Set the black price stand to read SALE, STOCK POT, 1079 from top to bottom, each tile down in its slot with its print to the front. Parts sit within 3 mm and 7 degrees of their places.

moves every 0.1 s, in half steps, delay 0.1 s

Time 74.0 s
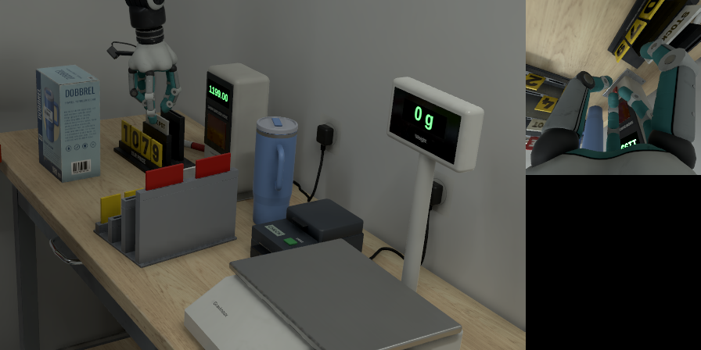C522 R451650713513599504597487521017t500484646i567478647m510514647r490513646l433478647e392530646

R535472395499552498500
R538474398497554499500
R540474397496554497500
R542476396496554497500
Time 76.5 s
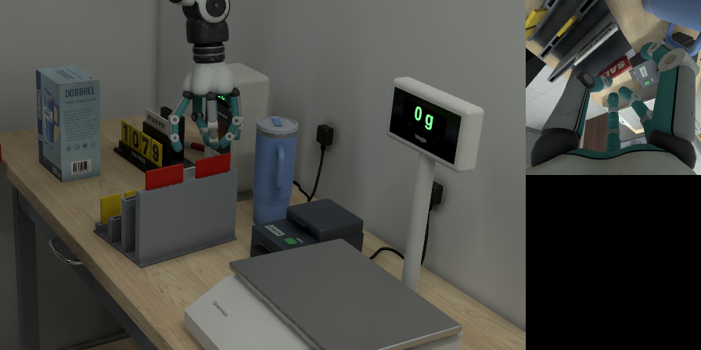C522 R485641640511598486562482424017t500484646i567478647m510514647r490513646l433478647e402521616

R498526496502500499500
R498532496
R498528496
R498528496
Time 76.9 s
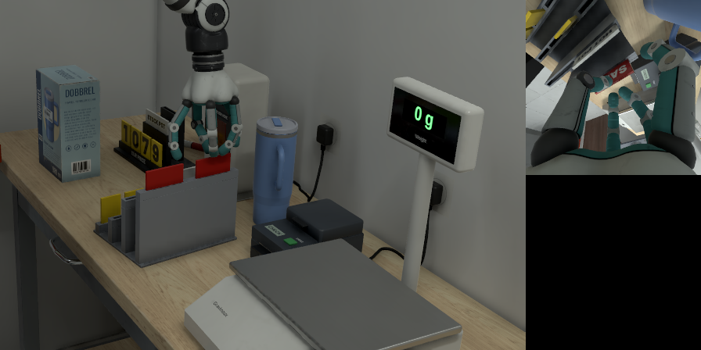C522 R485646640511598487562483423017t500484646i567478647m510514647r490513646l433478647e403522617

R498524496
R499514498
hold
hold
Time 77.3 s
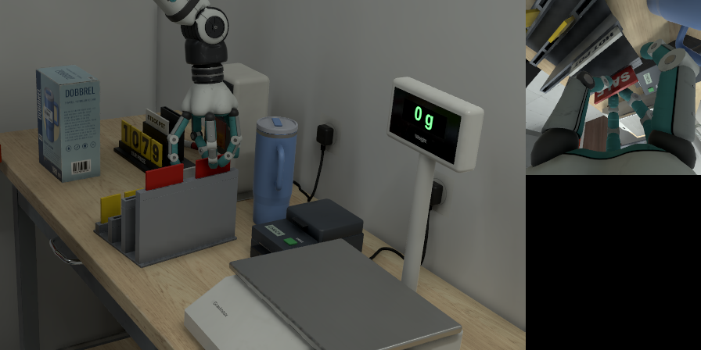C522 R485651640511598487562483424017t500484646i567478647m510514647r490513646l433478647e406524618

hold
Rt500509499m495493497r504494498
hold
Rt500508499m495493497r504494498
Rt500505499m495493497r505493497
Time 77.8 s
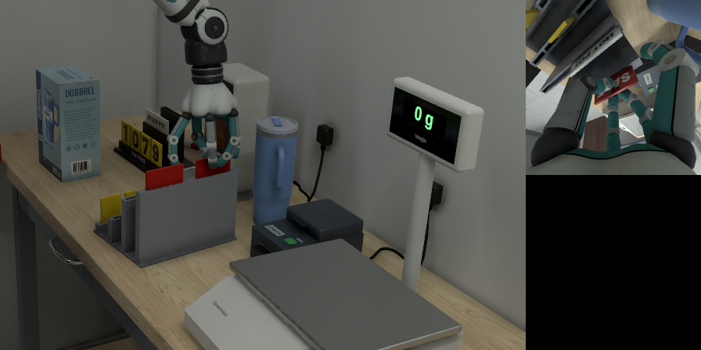C522 R485651640511598487562483424006t500490646i567478647m507509645r493509645l433478647e406524618

Rt500507499
Rt500510497m494493496r506494496
Rt500512495r507493495
Rt500513493m494493495r507493495
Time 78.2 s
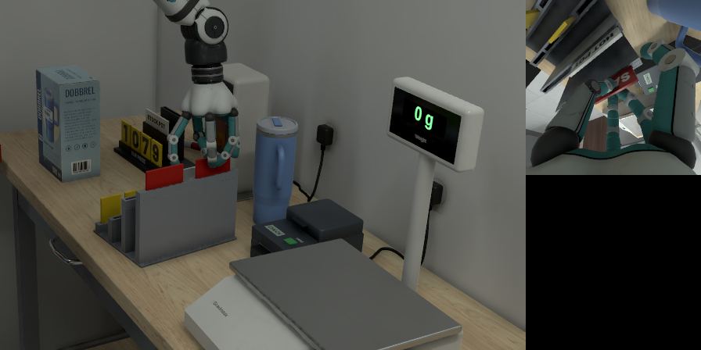C522 R485650640511598487562483423004t500492648i567478647m506509646r493509646l433478647e406524618

Rt500513491m494492495
Rt500511491r506492495
hold
hold
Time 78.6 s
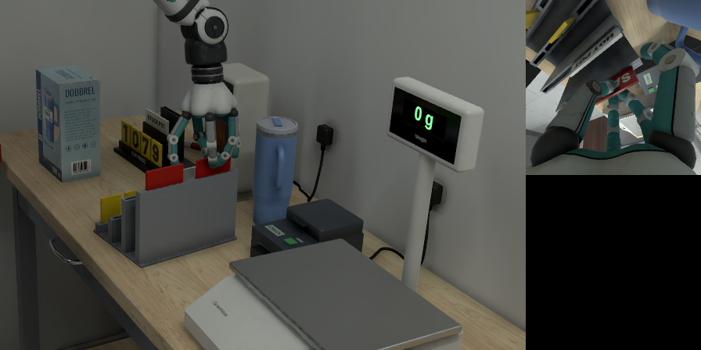C522 R485651640511599487562483423004t500493647i567478647m506509646r494509646l433478647e406524618

R499486498
R497472499
R494466505
R487470515
